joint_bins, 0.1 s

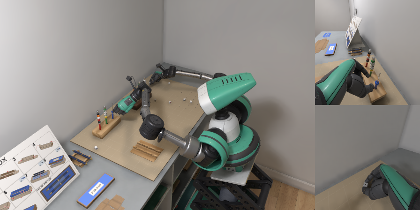R joints 107 58 -84 81 56 -53 98, 759 -350 37, 50 40 -77, 63 -78 0, 2, tips 15 34 125, 16 60 125, 7 43 74, -10 40 66, -21 39 59. L joints 135 23 -106 83 65 -100 154, 691 147 129, 64 -4 -77, -4 -100 1, 11, tips 16 -28 124, 15 -64 126, 7 -44 69, -10 -41 61, -22 -40 56. Torso joints 122. Base. Camera -165 1137 1092, 41 -70 -58, -86 -51 1

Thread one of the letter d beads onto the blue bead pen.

134 122 125 123 133 128 124 0 128 128 128 128 128 128 128 128 128 128 128 128 128 128 127 130 140 126 142 125 135 118 30 128 128 128 128 128 128 128 128 128 128 128 129 128 128 128 129 128 128 128
